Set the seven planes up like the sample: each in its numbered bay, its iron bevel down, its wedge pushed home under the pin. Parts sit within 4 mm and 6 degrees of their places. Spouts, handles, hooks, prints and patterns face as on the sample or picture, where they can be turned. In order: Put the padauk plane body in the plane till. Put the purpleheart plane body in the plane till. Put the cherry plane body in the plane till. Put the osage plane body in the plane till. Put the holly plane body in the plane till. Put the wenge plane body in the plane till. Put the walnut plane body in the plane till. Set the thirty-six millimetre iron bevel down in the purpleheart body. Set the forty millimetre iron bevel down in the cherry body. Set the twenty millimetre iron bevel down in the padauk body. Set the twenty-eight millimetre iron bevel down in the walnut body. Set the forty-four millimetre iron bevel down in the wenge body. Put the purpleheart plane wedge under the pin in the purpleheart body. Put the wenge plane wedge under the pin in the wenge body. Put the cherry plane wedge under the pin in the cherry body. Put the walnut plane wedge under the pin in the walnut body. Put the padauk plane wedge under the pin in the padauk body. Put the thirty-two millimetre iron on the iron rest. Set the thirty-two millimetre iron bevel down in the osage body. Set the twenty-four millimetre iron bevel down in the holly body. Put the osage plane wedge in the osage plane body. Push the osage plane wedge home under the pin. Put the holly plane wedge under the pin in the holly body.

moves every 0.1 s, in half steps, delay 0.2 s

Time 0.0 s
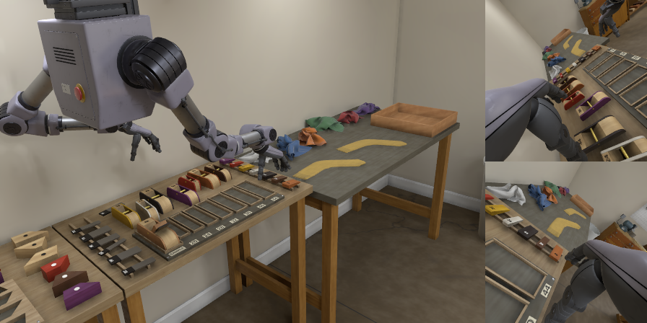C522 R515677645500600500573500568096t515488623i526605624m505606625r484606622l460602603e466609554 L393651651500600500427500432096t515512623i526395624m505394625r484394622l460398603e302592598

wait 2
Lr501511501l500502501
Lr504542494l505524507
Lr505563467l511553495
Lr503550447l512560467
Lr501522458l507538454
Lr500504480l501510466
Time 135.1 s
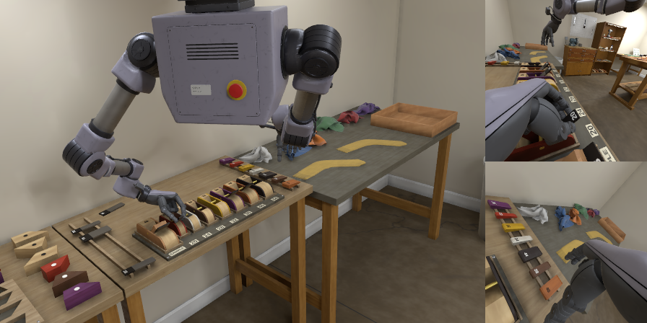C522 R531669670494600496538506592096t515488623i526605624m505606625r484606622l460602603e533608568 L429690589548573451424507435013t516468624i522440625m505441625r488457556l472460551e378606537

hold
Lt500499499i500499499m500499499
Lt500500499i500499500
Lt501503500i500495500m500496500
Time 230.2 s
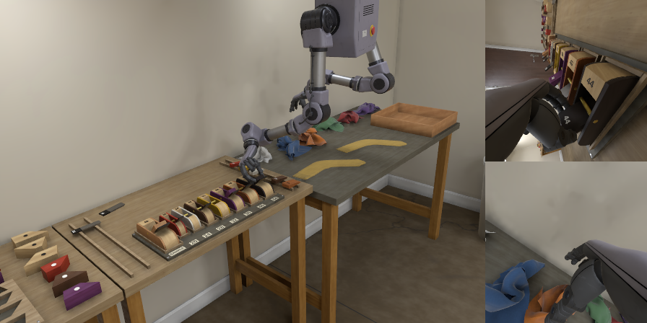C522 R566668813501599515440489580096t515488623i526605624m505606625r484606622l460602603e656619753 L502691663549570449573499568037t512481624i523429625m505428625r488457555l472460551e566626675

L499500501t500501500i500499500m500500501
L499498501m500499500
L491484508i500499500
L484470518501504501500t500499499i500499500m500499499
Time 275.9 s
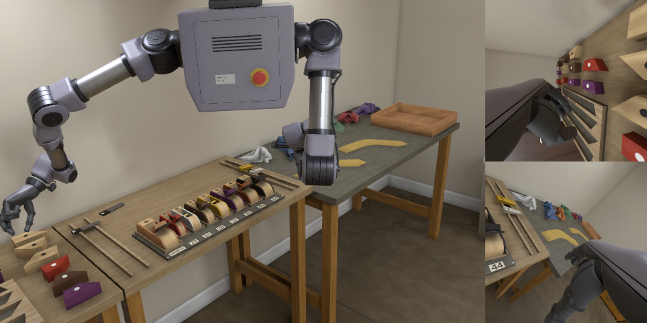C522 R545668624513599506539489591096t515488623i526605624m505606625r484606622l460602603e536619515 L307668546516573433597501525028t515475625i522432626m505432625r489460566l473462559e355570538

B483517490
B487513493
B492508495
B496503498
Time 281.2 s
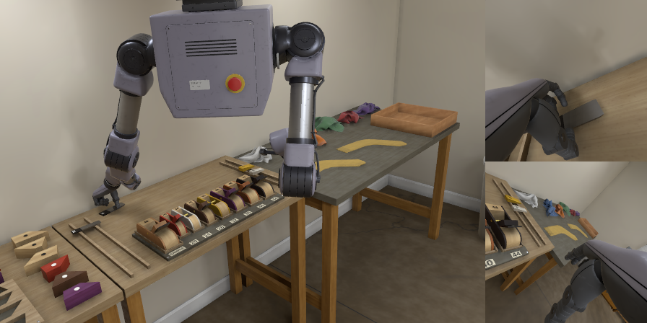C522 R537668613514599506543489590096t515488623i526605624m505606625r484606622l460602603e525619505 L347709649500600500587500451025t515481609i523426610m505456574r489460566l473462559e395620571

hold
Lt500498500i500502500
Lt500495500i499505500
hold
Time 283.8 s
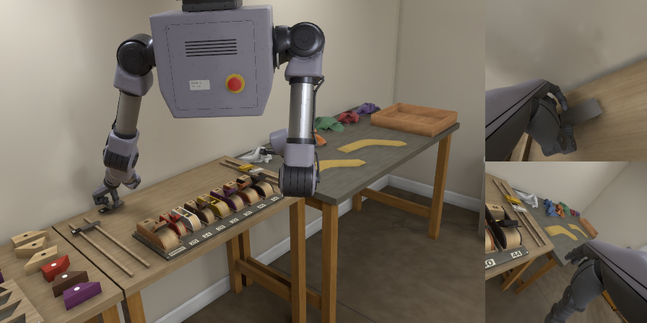C522 R537668613514599506543489590096t515488623i526605624m505606625r484606622l460602603e525619505 L347707648500600500587500451015t515475609i523435610m505456569r489460561l473462556e394620569

L500488500
L500476500t502484494i499516492m500500499
L499470496
L501470483t503482493i499517491
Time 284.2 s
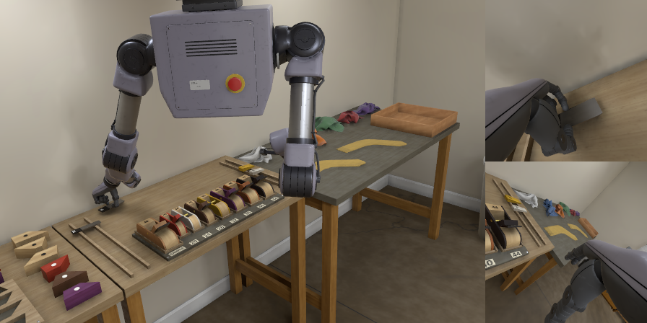C522 R537668613514599506543489590096t515488623i526605624m505606625r484606622l460602603e525619505 L347705648500600500587500451015t515475609i523435610m505456569r488459561l473462555e394620568

L503472453
L509476424t503481492i499518490m500500499r500500499
L511480406
L511482400t503480491i498519489l500499499
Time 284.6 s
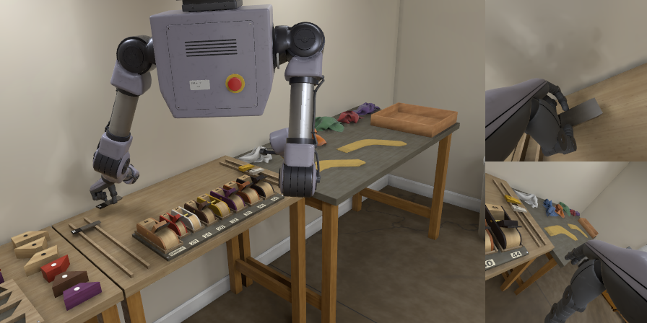C522 R537668613514599506543489590096t515488623i526605624m505606625r484606622l460602603e526619505 L348699641500600500587500451015t515475609i522435610m505456568r488459560l473462555e390619558

L512484397t503479490
L512488397
L512492397t504478490i499520488m500500499r500500499
L511496400t504477489i498521487
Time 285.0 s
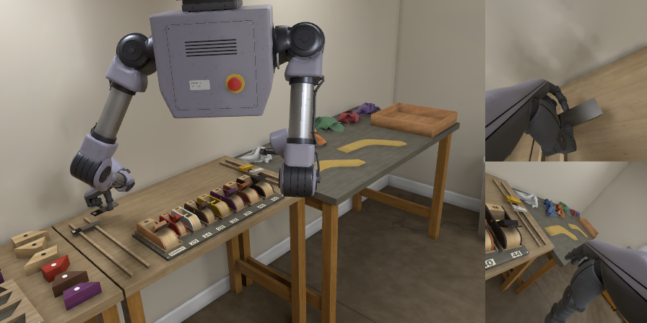C522 R537668613513599506543489590096t515488623i526605624m505606625r484606622l460602603e526619505 L351695619500600500587500451015t515475609i522435610m505456567r488459560l472461554e382614535

L513500399
L513502396t504476488i498522486l500500499
L512508397
L511516406t504475487i498523485m500500499r500499499
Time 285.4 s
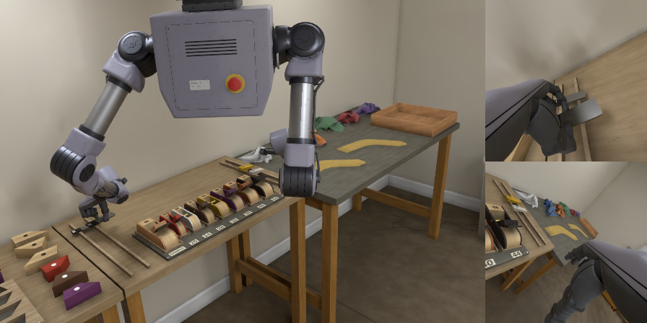C522 R537668613513599506543489590096t515488623i526605624m505606625r484606622l460602603e526619505 L354694594500600500587500451015t515475609i522435610m505456566r488459559l472461554e378601513

L509520430
L505520455t504474486i498524484
L502514479
L502506493499500499500t505472486i498525483m500499499l500500499
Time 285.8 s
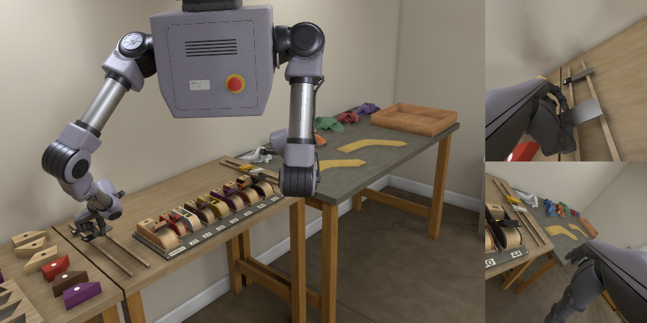C522 R537668613514599506543489590096t515488623i526605624m505606625r484606622l460602603e526619505 L355698578500600500587500451015t515475609i522435610m505456565r488458558l472461553e380597504

hold
L499498501t505471484i498526482r500500499
hold
Lt505470482i498526481
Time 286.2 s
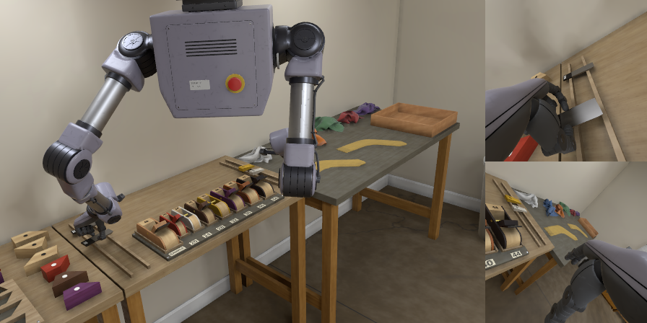C522 R537668613514599506543489590096t515488623i526605624m505606625r484606622l460602603e525619505 L356699577501600500587499451015t514475610i522435610m505455564r488458557l472461552e381597504

L499504501
L499514501500500497500t506469481i498527480m500500499
L500520503500500494500
L500522503500500494500t506468481i498529479l500499499
L499522501
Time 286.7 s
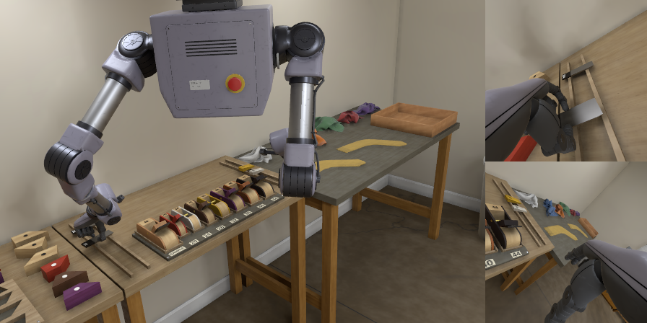C522 R537668613514599506543489590096t515488623i526605624m505606625r484606622l460602603e525619505 L355701577502600500587498451015t514475610i522435610m505455564r488458557l472461552e381598504

L499520501500500497500t506467480i498529478r500499499
L500514500500500494500
L500506500500500497500
hold
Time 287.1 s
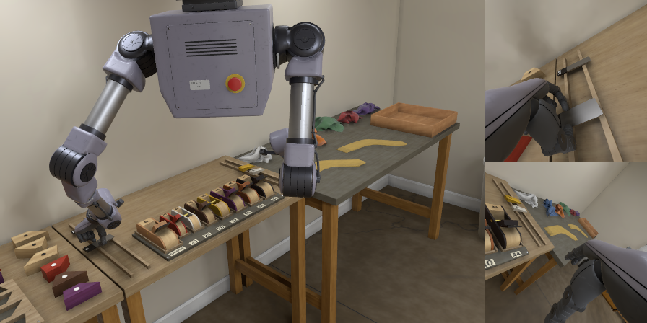C522 R537668613514599506543489590096t515488623i526605624m505606625r484606622l460602603e525619505 L355706577506600500587495451015t514475610i522435610m505455563r488457556l472460551e383601507

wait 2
Lt503481491i499517491
Lt500501500i500501500
Li500499500
Lt500501500
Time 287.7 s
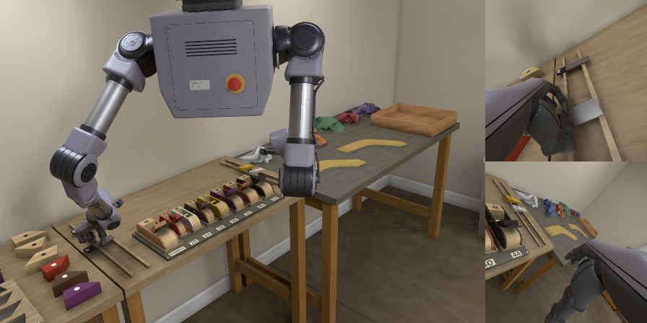C522 R537668613514599506543489590096t515488623i526605624m505606625r484606622l460602603e525619505 L355706578506600500587495451015t514475610i522435610m505455563r488457556l472460551e383601507

Lt500501500i500498500
Lt500502499i500496500m500501504r500501503l500501503
Lt501504499i501494500m500500506r500501505l501502505
Lt501507499i501492499m500500506r500501505l501502506
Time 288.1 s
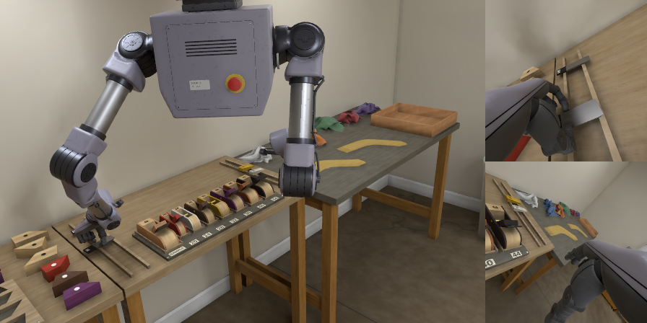C522 R537668613514599506543489590096t515488623i526605624m505606625r484606622l460602603e525619505 L355706578506600500587495451017t514476610i523434611m505455563r488457556l472460551e383601507

Lt501505499m500500506r500501505
Lm500501505r500501504l500501503
Lr500502504l500500502
hold
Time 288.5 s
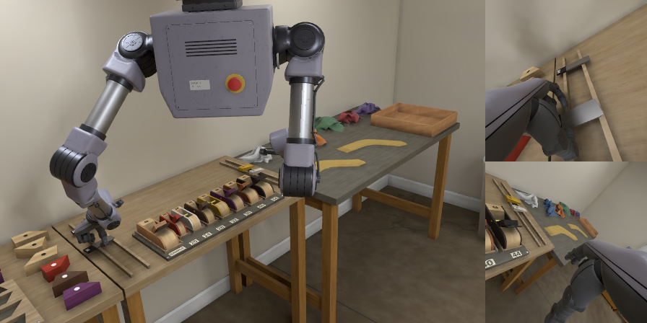C522 R537668613514599506543489590096t515488623i526605624m505606625r484606622l460602603e525619505 L355706577506600500587495451027t515482609i523426610m505456572r489459563l473462558e383601507

L500490500l500500501
L500472500
L500462500
L500470500
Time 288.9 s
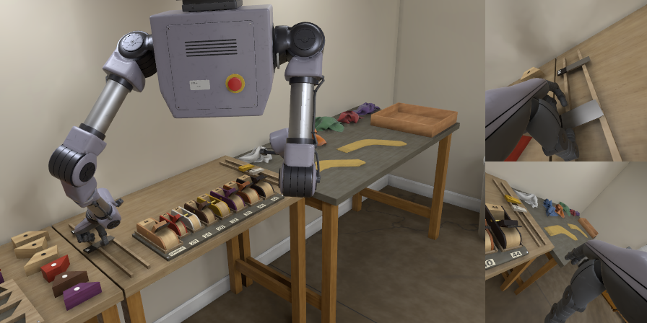C522 R537668613514599506543489590096t515488623i526605624m505606625r484606622l460602603e526619505 L356703578506600500587495451027t515483608i523425610m505457574r489460566l473462559e381599506

L500482500
hold
hold
hold
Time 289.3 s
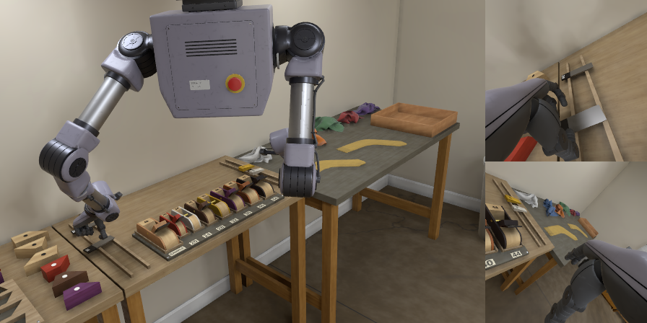C522 R537668613514599506543489590096t515488623i526605624m505606625r484606622l460602603e526619505 L355699578506600500587495451027t515483608i523425610m505457574r489460566l473463559e379596504

hold
Lt500501504i500496506m500500505
Lt500508511i501487513m500496522
Lt500520515i502477514m500473543
Lt500526510i502478508m500448544
Li501484501m500445526
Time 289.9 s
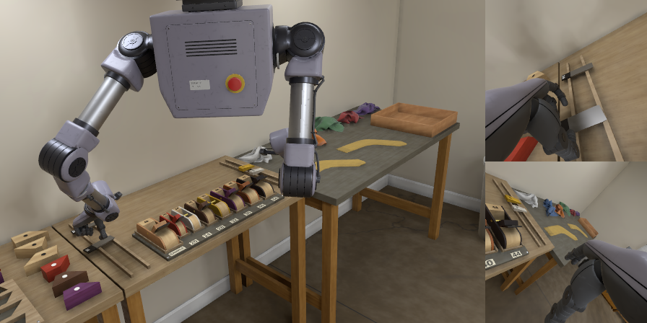C522 R537668613514599506543489590096t515488623i526605624m505606625r484606622l460602603e525619505 L355699578506600500587495451037t515488617i524415620m505456589r489460566l473463559e378595504

Lm500463507
Lt500504499m500483500
Li500499500
hold
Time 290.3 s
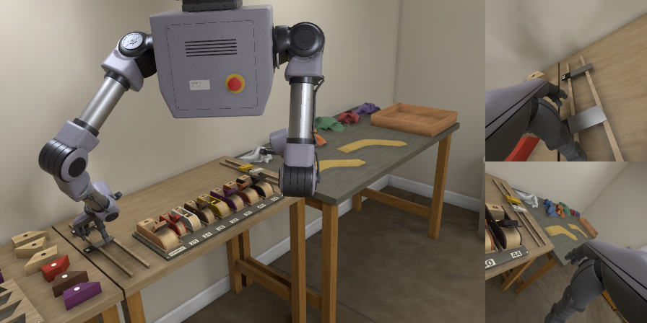C522 R537668613514599506543489590096t515488623i526605624m505606625r484606622l460602603e525619505 L355699578506600500587495451096t515510624i526395624m505400626r489460566l473463559e378595504

Lt500499501i499506502m500502500
L496496498497502503500t500495501i499510501m500506500
L490492498491506505500t500492502i499512501m500509500
L483484496484512509500t500490501i499511500m500510500
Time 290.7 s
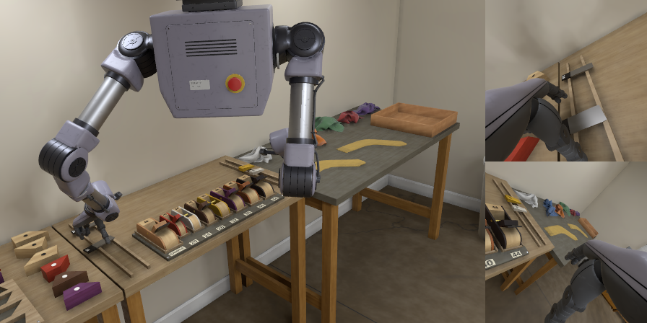C522 R537668613514599506543489590096t515488623i526605624m505606625r484606622l460602603e525619505 L355699578506600500587495451096t515512623i526395625m505394625r489460566l473463559e378595504

L479480495480518513500t500489501i499510500m500510500
L479478492477520513500i499510500m500511500
L478478491474522513500t500495499i499510500m500511500
L479478489473524512500t500497498i499509500m500511500
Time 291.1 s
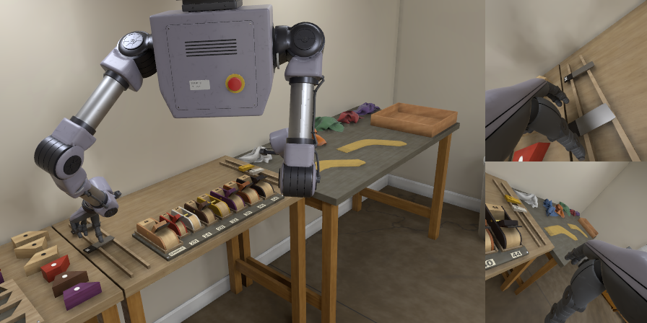C522 R537668613514599506543489590096t515488623i526605624m505606625r484606622l460602603e526619505 L352696576499599489583495444078t515501626i524411626m505406625r489460566l473463559e375593505

L481480488471522510500t500495499i500504500m500510500
L484480488470522509500t500492500i500503500m500505500
L486482488470522506500t500490500m500504500
L486484485469524504500t500496500i500504499m500503499
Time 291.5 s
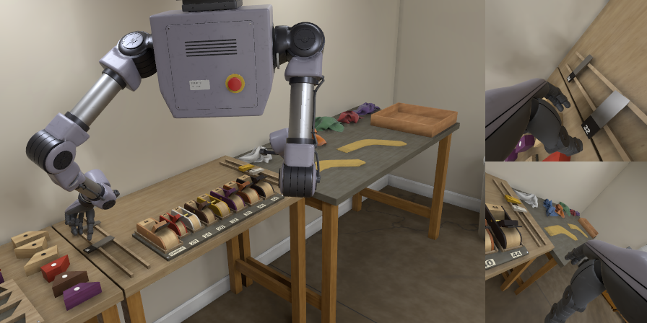C522 R537668613514599506543489590096t515488623i526605624m505606625r484606622l460602603e526619505 L347691573486595470573489432058t515494624i523422626m505420625r489460566l473463559e370590507

L489486485470522503500t501479497i499512498m500512497r500499498l500500498
L489486485469522501500t500499500i500500499m500501500r500500501l500500501
L491488484470524500500t499500500i500496501m500497501r500500501l500500501
L492488486470524497500t499506501l500500501
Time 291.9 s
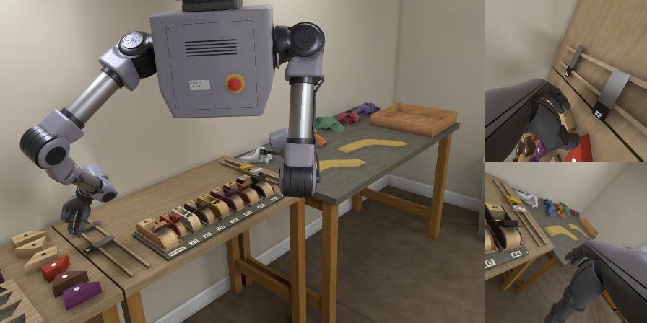C522 R537668613514599506543489590096t515488623i526605624m505606625r484606622l460602603e526619505 L343686569475583451559473424034t516478624i523430624m505429624r489460565l473463559e365587510

L492490486469522496500
L492490486469522496500
L494492484471524494500
L492492486472524493500
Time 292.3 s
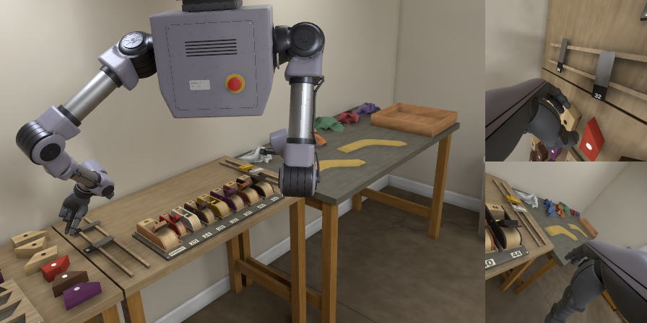C522 R537668613514599506543489590096t515488623i526605624m505606625r484606622l460602603e525619505 L341684565468573440547457423044t515483625i523423626m505424625r489460566l473463560e363585512

L493492487471524492500
L496494487472522490500
L496496487474522489500
L493496487474524486500
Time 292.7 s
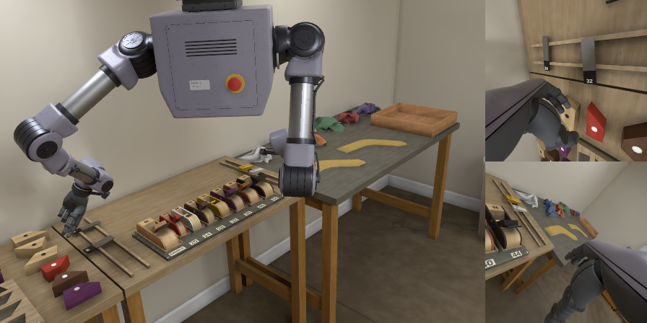C522 R537668613514599506543489590096t515488623i526605624m505606625r484606622l460602603e525619505 L339681562459560431530438428045t515483625i523423626m505424625r489460566l473463560e360584515

L495496488474524486500
L495498488474524486500
L496498490474524483500
L496498490475522482500
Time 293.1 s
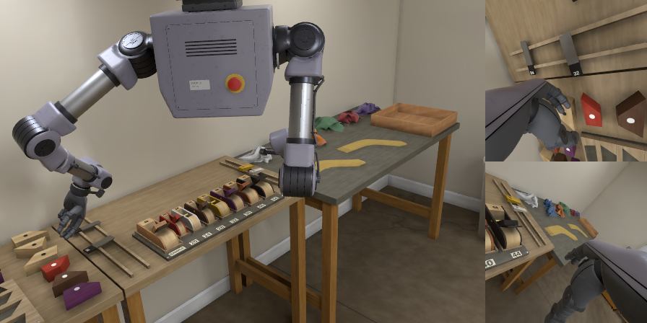C522 R537668613514599506543489590096t515488623i526605624m505606625r484606622l460602603e525619505 L338680559450549428509421440045t515483625i523423626m505424625r489460566l473463560e358584518

L495500491478522482500
L498502491478524479500
L498502491480522478500
L497504494481522477500
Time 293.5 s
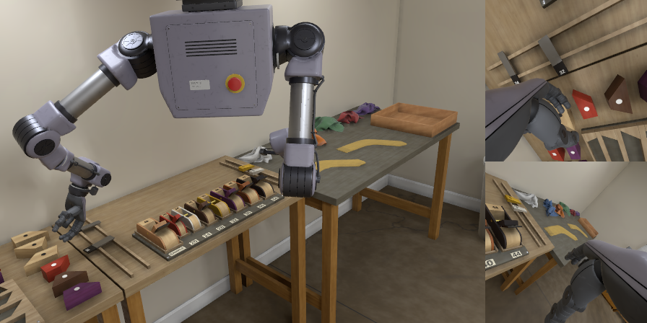C522 R537668613514599506543489590096t515488623i526605624m505606625r484606622l460602603e525619505 L337680556444543429488411456045t515483625i523423626m505424625r489460566l473463560e357584520

L497506494481524477500
L499506496483524475500
L500506497486522475500
L500506497487522474500
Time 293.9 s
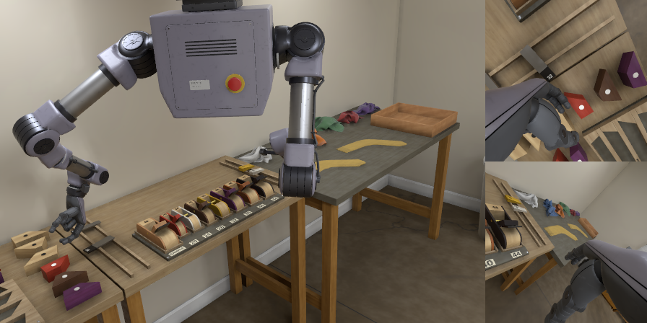C522 R537668613514599506543489590096t515488623i526605624m505606625r484606622l460602603e525619505 L336681555439543434465410474045t515483625i523423626m505424625r489460566l473463560e356584523

L501508499488522473500
L501508501490522471500
L501510501490524471500
L503510500493524471500
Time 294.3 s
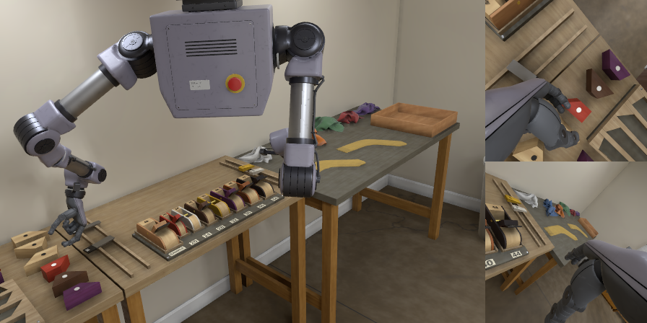C522 R537668613514599506543489590096t515488623i526605624m505606625r484606622l460602603e525619505 L336682555437550440444418490045t515483625i523423626m505424625r489460566l473463560e355584526

L506510503494522470500
L505510506496522469500
L505512506497522470500
L507512507500522470500
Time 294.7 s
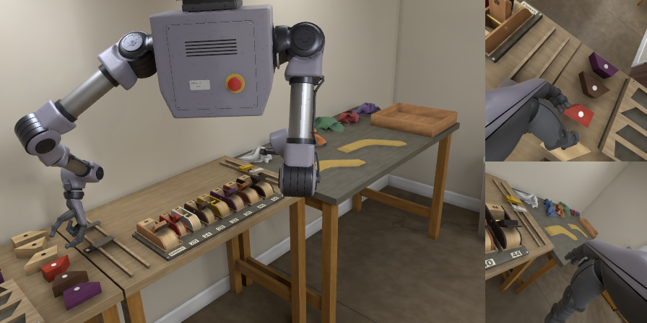C522 R537668613514599506543489590096t515488623i526605624m505606625r484606622l460602603e525619505 L337685556440561448427432506045t515483625i523423626m505424625r489460566l473463560e355585528

L508510509501522469500
L509510510501522469500
L509510510504520469500
L511510512507522469500
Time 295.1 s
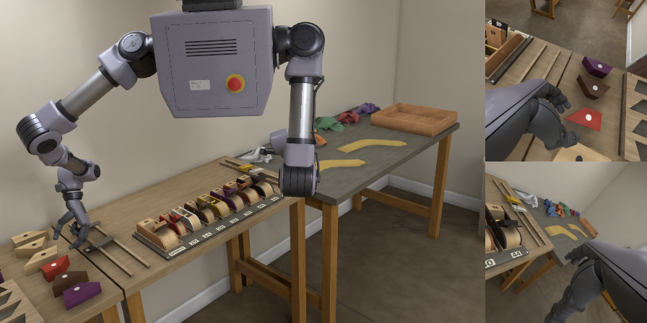C522 R537668613514599506543489590096t515488623i526605624m505606625r484606622l460602603e525619505 L339688558446572457416449518045t515483625i523423626m505424625r489460566l473463560e354585530

L509508513508522471500
L514508515508522471500
L512508516508522471500
L513506518511520471500
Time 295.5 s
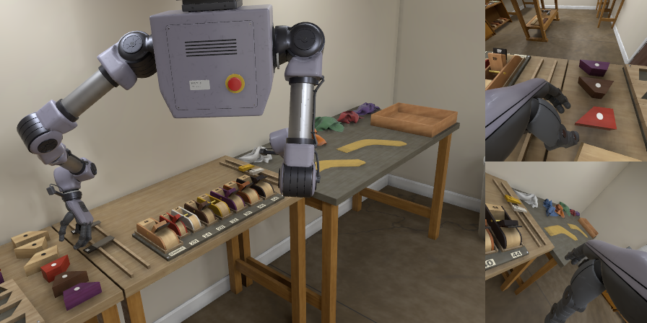C522 R537668613514599506543489590096t515488623i526605624m505606625r484606622l460602603e525619505 L341690561458585468411468531045t515483625i523423626m505424625r489460566l473463560e354586532

L515504516513520472500
L515502516513522472500
L515502519513522472500
L516500521515522472500
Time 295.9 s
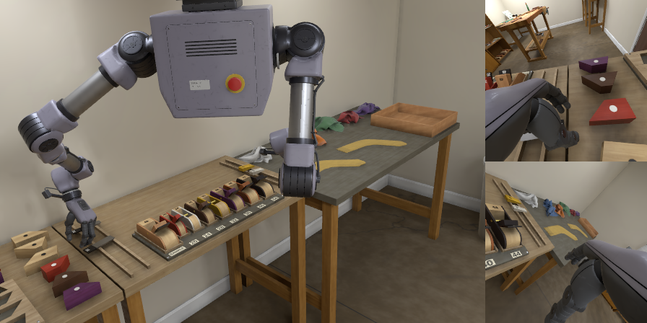C522 R537668613514599506543489590096t515488623i526605624m505606625r484606622l460602603e525619505 L345692565474595481412484544045t515483625i523423626m505424625r489460566l473463560e353586534

L516498518517520474500
L512498513512516481500
L509500510508510488500
L507500507505506490500
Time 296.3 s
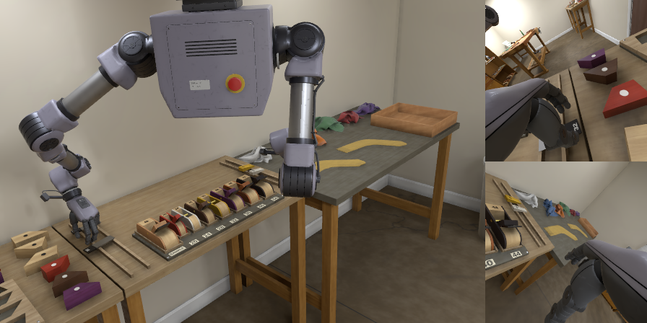C522 R537668613514599506543489590096t515488623i526605624m505606625r484606622l460602603e525619505 L350692570494600496419497558045t515483625i523423626m505424625r489460566l473463560e353586537

L504500504503504494500
hold
L500500500
L499500499500500500500
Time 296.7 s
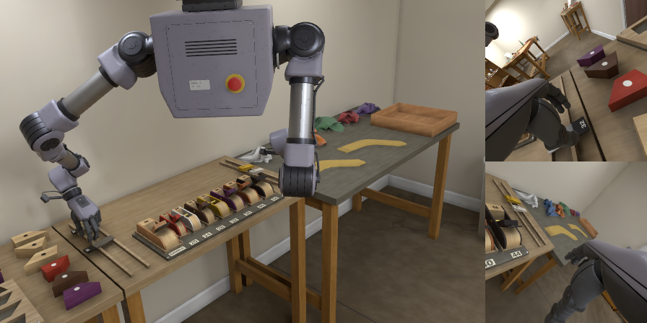C522 R537668613514599506543489590096t515488623i526605624m505606625r484606622l460602603e525619505 L351692571499600500421500562045t515483625i523423626m505424625r489460566l473463560e353586537

hold
L500502500
L499520501
L500540500501502499500
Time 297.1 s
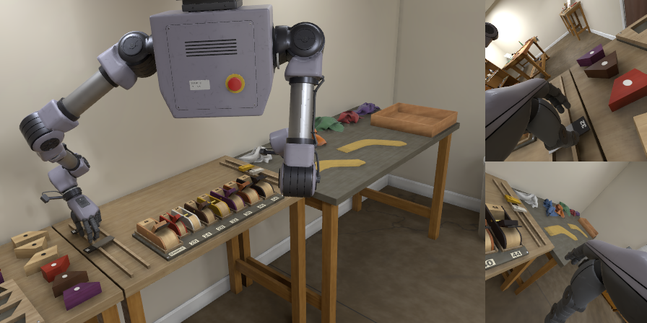C522 R537668613514599506543489590096t515488623i526605624m505606625r484606622l460602603e525619505 L351692571500600500422500562045t515483625i523423626m505424625r489460566l473463560e353586537

L503544500
L501538501500502500500
L499532501
L500528500
